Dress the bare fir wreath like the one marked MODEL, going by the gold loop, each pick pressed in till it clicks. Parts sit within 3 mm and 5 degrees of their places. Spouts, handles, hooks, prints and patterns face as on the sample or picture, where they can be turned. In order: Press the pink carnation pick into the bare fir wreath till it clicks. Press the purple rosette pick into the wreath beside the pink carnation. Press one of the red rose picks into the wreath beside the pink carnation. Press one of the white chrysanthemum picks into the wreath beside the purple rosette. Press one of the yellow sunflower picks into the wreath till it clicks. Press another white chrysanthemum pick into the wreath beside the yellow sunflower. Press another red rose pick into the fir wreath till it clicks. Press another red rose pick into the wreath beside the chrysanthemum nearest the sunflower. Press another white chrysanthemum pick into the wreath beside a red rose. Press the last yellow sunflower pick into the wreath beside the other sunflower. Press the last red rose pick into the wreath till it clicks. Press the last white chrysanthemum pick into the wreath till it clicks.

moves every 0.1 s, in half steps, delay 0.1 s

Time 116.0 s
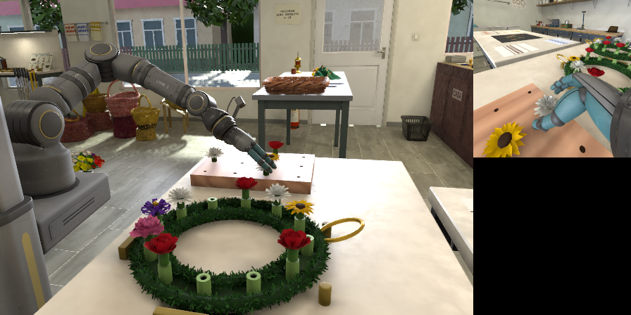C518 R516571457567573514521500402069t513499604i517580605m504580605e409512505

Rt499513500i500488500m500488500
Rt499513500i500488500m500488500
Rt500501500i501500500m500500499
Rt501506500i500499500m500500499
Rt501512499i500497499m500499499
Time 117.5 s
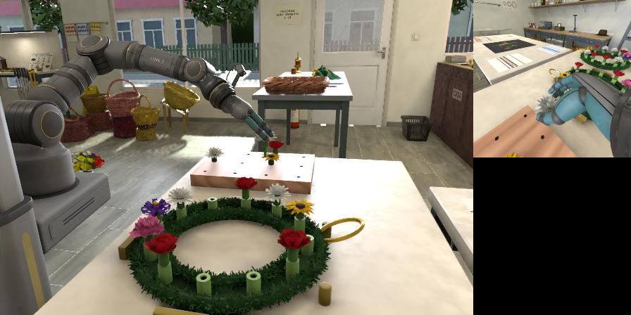C518 R515549449567573508512500401044t513512605i518568605m504569605e406507503

R482474368500522500500
R481486366500524500500
R482494364498524499500t501513498i500492499m500495499
R482498364498526499500
R482500364500526500500
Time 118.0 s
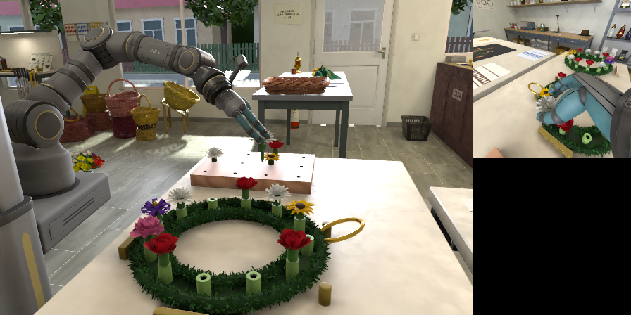C518 R511545422568573497496500400043t513513604i518567605m504568605e413502495

R482500364500526500500
R481498366500526500500
R481498366498524499500
R481498366498524499500
R482500364500524500500
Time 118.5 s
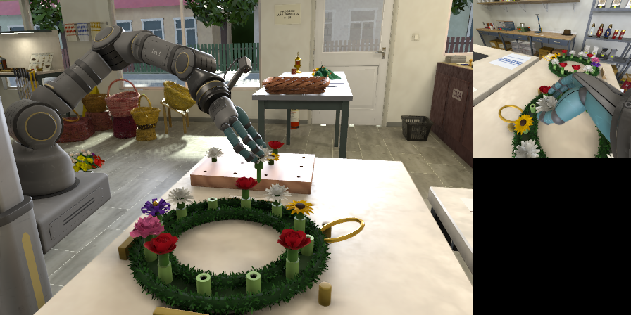C518 R507545393566573485478500402042t513513604i518567605m504568605e425503484

R482500364500524500500
R482500368500522500500
R482504373498520499500
R485508387498516499500
R487516408498512499500
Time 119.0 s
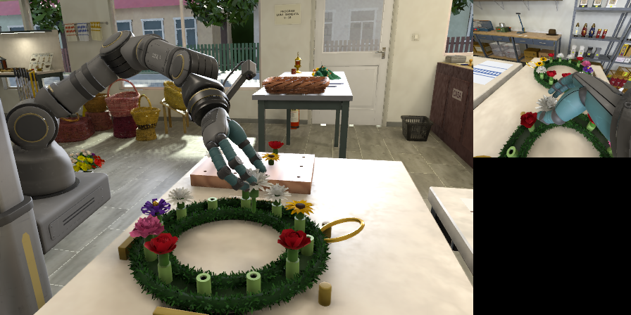C518 R503545365563574475463500407042t513513604i518567605m504568605e435506467

R491514435500508500500
R493510465
hold
hold
hold
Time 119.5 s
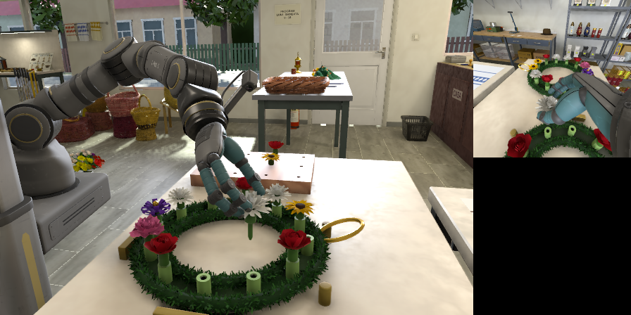C518 R502548353561574472458500409042t513513604i518567605m504568605e439510457

hold
hold
R500498504
hold
R500496504
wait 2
R499522506
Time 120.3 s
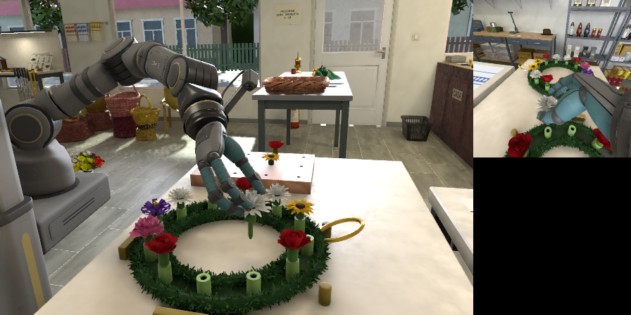C518 R502548354562574472458500409042t513513604i518567605m504568605e439510457

R501546509
R501568509
R499574506
R500568504
R498556504t502512499m500495500
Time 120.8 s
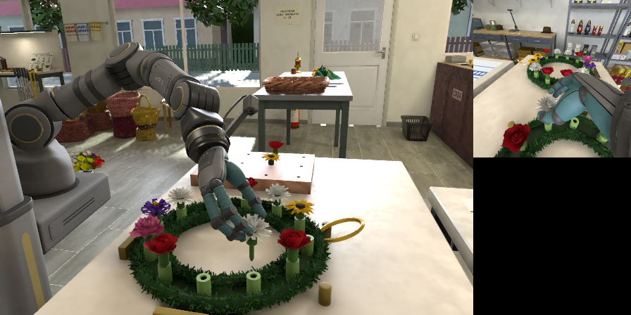C518 R502558355562574472459500409042t513513604i518567605m504568605e440513458

R499534502
R499516502
hold
hold
hold
